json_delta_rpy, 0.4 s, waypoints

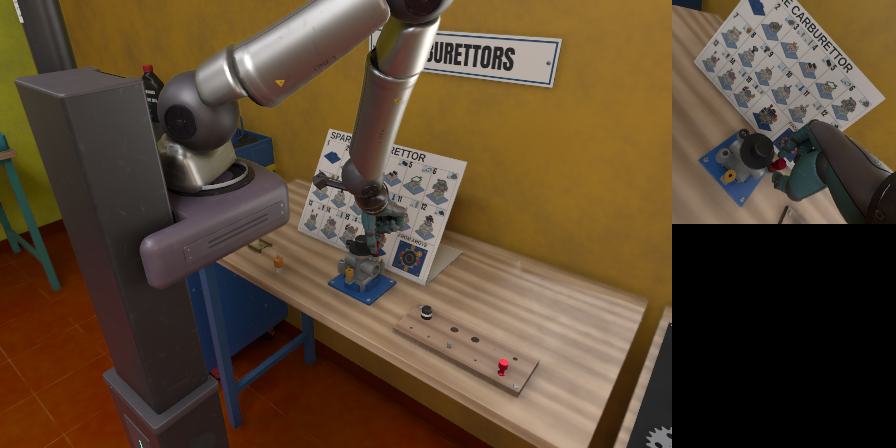R 388 -91 131, 0 0 -100, 97 26 0, 11, tips 14 27 124, 18 62 125, 7 45 69, -10 42 62, -22 41 56. Base. Camera -316 -592 657, 66 58 -48, 65 -76 -2

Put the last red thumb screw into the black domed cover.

{"arm": {"position": {"x": 0.5, "y": 0.5, "z": 3.5}, "grip": 0.14, "thumb": {"thumb_x": 1.8, "thumb_y": -2.0, "thumb_z": 0.2}, "index": {"index_x": -2.8, "index_y": 5.8, "index_z": 0.0}, "middle": {"middle_x": 0.0, "middle_y": -1.0, "middle_z": 4.0}, "ring": {"ring_x": 0.0, "ring_y": -2.0, "ring_z": 4.0}, "little": {"little_x": 0.0, "little_y": 0.0, "little_z": 2.0}}}
